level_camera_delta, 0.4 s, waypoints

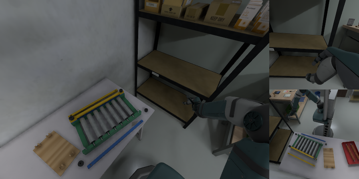R 385 648 447, -32 81 49, 86 3 51, 19, tips 15 23 124, 16 71 126, 6 44 74. Base. Head 48 49. Camera 742, 0 75 66, 100 0 0

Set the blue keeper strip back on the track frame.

R500501500500500500499t500500500i500499500m500500500 B504500637
